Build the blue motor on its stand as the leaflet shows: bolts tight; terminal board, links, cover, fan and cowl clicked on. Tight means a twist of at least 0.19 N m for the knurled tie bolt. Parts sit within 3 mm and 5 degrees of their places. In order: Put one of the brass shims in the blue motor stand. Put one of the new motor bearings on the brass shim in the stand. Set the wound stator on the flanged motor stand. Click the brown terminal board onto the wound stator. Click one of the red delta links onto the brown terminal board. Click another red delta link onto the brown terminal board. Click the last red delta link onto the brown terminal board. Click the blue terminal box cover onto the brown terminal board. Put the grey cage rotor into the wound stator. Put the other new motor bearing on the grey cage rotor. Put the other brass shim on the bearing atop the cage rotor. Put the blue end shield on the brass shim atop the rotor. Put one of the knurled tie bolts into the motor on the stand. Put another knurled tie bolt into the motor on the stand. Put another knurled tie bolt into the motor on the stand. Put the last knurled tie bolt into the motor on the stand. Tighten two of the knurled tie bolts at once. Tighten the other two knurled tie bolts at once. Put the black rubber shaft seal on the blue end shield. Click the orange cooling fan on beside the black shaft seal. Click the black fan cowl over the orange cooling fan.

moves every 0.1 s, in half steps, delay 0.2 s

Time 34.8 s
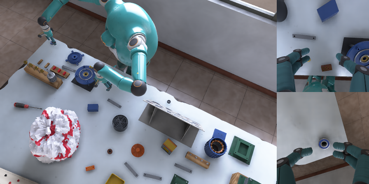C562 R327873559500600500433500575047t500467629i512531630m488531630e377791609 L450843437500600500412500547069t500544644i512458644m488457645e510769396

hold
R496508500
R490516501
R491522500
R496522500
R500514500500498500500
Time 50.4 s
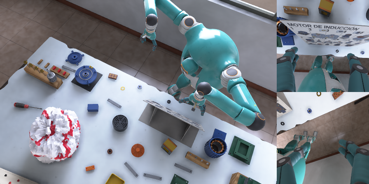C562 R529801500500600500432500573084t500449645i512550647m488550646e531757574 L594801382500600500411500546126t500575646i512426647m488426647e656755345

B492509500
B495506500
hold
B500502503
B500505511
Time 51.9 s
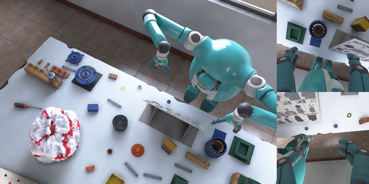C562 R546801444500600500412500548084t500449645i512550647m488550646e526757520 L644801353500600500401500516126t500575646i512426647m488426647e712755337

B502530559
B501526552
B501522543
B501517533
B501511522
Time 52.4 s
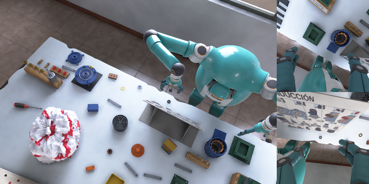C562 R563801410500600500404500527084t500449645i512550647m488550646e527757477 L680801342500600500400500493126t500575646i512426647m488426647e751755343

B501505511
hold
hold
hold
hold
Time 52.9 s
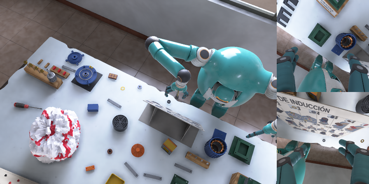C562 R568801402500600500402500521084t500449645i512550647m488550646e530757464 L689801342500600500401500487126t500575646i512426647m488426647e763755347

R511500495498508501500t500499500i500501500m500501500 L493506495503502501500
R522500487497518499500t500491500i500509500m500509500 L480514487506502499500
R539500476495534498500t500482500i500517500m500518500 L462526477511504499500
R556500465493550499500t500481501i500518501m500518501 L444538468515508499500
R571500458492560497500i500516500m500515500 L428550458520510499500
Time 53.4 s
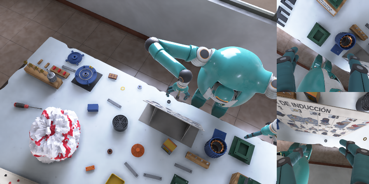C562 R572801400500600499405500531092t500445646i512554647m488554647e529757462 L686803340501600503401501489126t500575646i512426647m488426647e760756344

R578500454488566495500t500492500m500509500 L417558450522510500500
R581500455487570493500t500496499e522486418 L411562446523510502500
R581500455489570492500t500497499e528482417 L411562446524512504500
R581500455490570489500e534484416 L411562448524512504500
R581500453489570487500e539484418 L414564453523510502500
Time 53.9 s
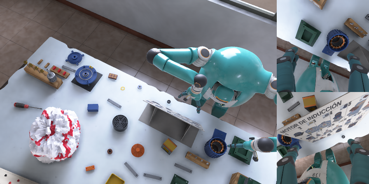C562 R592801388500599489439509579126t500426646i512574647m488574647e532756441 L664818328502597524400503499126t500575646i512426647m488426647e738768330

R581500453489570487500 L428566478519508502500
R580500454488570486500 L448562504513506504500
R581500455490568485500 L472554525506504504500
R582500454489568483500 L488546539503502501500
R581500455488568481500 L496532538
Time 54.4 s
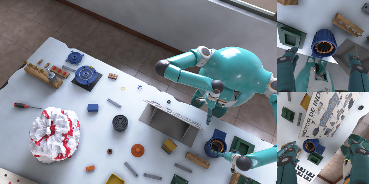C562 R614801375501598479502521598126t500425645i512574647m488574647e544751418 L645835323503591542400500507126t500575646i512426647m488426647e714781325

R578502454490566480500 L502520526
R572508457492566479500e561486452 L502508513
R566516462491566478500
R555530471490566476500
R542544477489566474500
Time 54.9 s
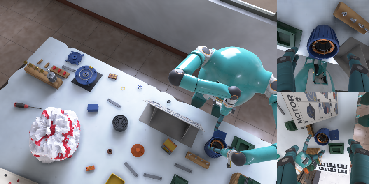C562 R635803362502595470563522575126t500425645i512574647m488574647e561747401 L645842330504591542400500508126t500575646i512426647m488426647e715786326

R527562487489564474500
R513572496492560475500
R504562500495542480500
R501546502496524487500
R501538502496516493500e493560490
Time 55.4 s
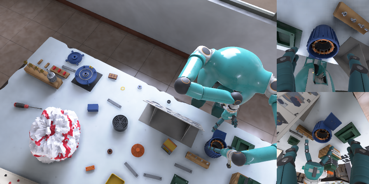C562 R644819357503592460597506523126t500425645i512574647m488574647e569756392 L645842330504591542400500508126t500575646i512426647m488426647e715786326

R501538502499514494500e492630484
R502536499498514492500e496660491
R500544487497512495500e504624498
R503550470
R505554457
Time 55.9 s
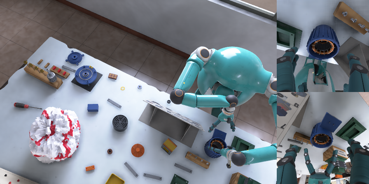C562 R644829357504591458599500510126t500425645i512574647m488574647e568780390 L645842330504590542400500508126t500575646i512426647m488426647e715786326

R505546451e512540501
R504536458
R503524470
R501512484
hold
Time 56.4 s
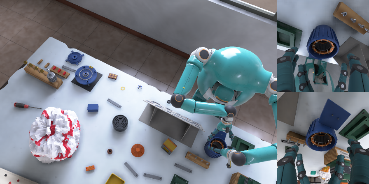C562 R645841346503591458600500509126t500425645i512574647m488574647e571793390 L645842330504591542400500508126t500575646i512426647m488426647e715786326

R500500500
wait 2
R499504498 L499504503
R496512496 L501514506
R494522492 L501526511
R494532492499502498500 L501536511
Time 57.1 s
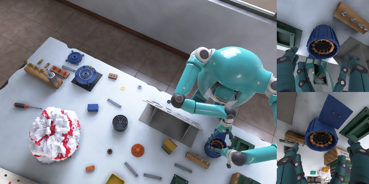C562 R645842344503590457600500509126t500425645i512574647m488574647e571794390 L645842330503591542400500508126t500575646i512426647m488426647e715786326

R496538496 L500542509
R497540499 L500544504501500502500
R500534500 L500538500
R502526499 L502528499
R500516500 L500516500
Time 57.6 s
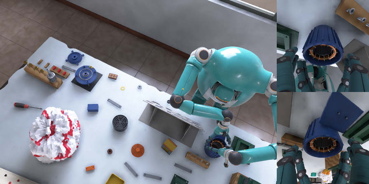C562 R643851343504590457600500508126t500425645i512574647m488574647e570800391 L645852332503590543400500508126t500575646i512426647m488426647e715791326

L500506500
L500502500
R500500500t500505500i500495500m500495500 Lt500495500i500505500m500505500
Rt500512500i500488500m500488500 Lt500488500i500512500m500512500
Rt500512500
Rt500510500i500491499m500497500 Lt500490499i500510499m500510499
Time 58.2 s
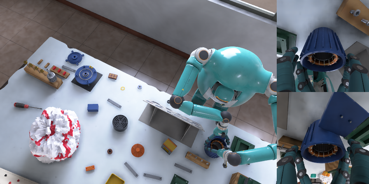C562 R643854343504590457600500508126t500426646i512573647m488573647e571802392 L645856332503590543400499508126t500574646i512427647m488427647e715793327

Rt500499500i500491499m500503500 Lt500504500i500510499m500497500
Rt500497501i500499500m500497501 Lt500500501i500499500m500502501
Rt500515504i500490502m500481504 Lt500481504i500512502m500516503
Rt500536503i500478502m500468504 Lt500461503i500526502m500531502
Rt500548499i500467500m500459502 Lt500450500i500537501m500539501
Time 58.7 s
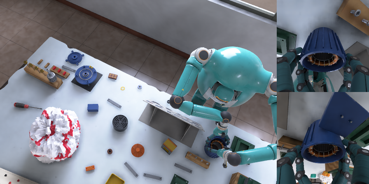C562 R643854343504590457600500508114t500433645i512557647m488570646e571802392 L645856332503590543400500508117t500570645i512439646m488433646e715793327

Rt500547498m500459501 Li500536500
Rt500547496i500468498m500456500 Lt500450497i500537498m500538499
R502500495500500500500i500465497m500461499 Li500536498m500539499
Lt500456496
hold
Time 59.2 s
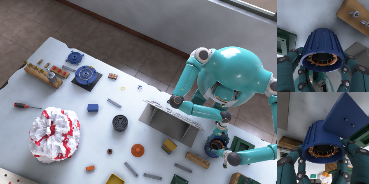C562 R643855343504590458600499508101t500441647i512555648m488563648e570802392 L645856332503591542400500507103t500561647i512443648m488439647e715793327

hold
R503492496 L502494504
R503486496 L502486504
R502472495 L501472502
R502456495 L499456503
R500444496e498464492 L500446504
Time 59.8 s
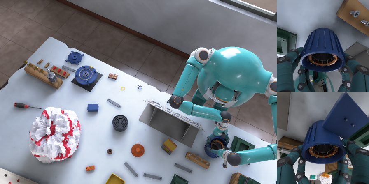C562 R643854343504591459600499509101t500441646i512555648m488563647e570802392 L645856332503591542400500508103t500561646i512443648m488439647e715793327

R500430500 L500438504
R499418498 L499426503e500460496
R500410496496504497500 L499416503e500456496
R500404496 L499412503e499458498
R500400496497504499500 L502406504502500499500e497456499
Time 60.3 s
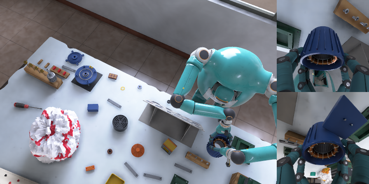C562 R643841343504591459600500509100t500442647i512555648m488563647e570794390 L645842332503591542400500508103t500561646i512443648m488438647e716786326

R500396496 L500402504502500499500e496454500
R498398496 L500404504e494456501
R496396496 L498402505503500501500t500457497m500541498e492456502
R496396497496506497500 L496402506503502501500e488452504
R492396502 L494404510e484438508
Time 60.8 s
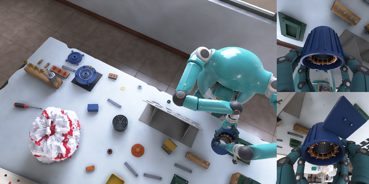C562 R644817343503591459600500509100t500442647i512555648m488563647e571780387 L645818332504591541400500509103t500561646i512443648m488438647e715774326

R487396504 L489404514e482426513
R477400512496504500500e485432519 L479406521e474428515
R465410520e471428528 L468416529e462446514
R448424530496506497500e452432542 L452430542504502500500e451462513
R439440539e441444552 L441446552e442472513
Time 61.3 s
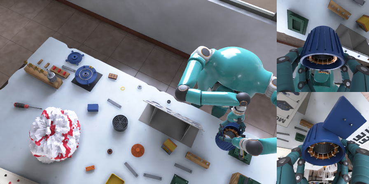C562 R641793346503591459600500508100t500442647i512555648m488563647e572764389 L642794334504591541400500510103t500561646i512443648m488438647e711757328

R436458543e441468552 L439464553e444480512
R439468539e445474555 L443476551i500535498m500541499e449486514
R451480531497504499500e451474554 L453486544e457492512
R461484524t500543496i500467498e462480544 L464490536503500501500e467494510
R474486515e474492529 L477494525e477498507
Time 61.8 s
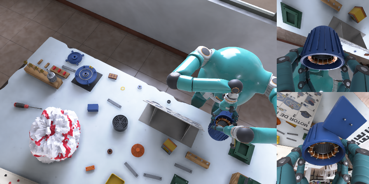C562 R627781357503591459600500507100t500442647i512555648m488563647e558753401 L628782345505591541401500511103t500561646i512443648m488439647e696750332

R483486506e486498516 L487494518e487500504
R491486500e492496511 L495492512e495498503
Re496498504 Le498500501
hold
hold
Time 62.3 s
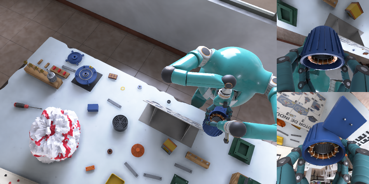C562 R620781362503591459600500506100t500442647i512555648m488563647e552751408 L621782349504591541401500511103t500561646i512444648m488439647e690749334

hold
B500498500
B500497500
B500495500
B499494500
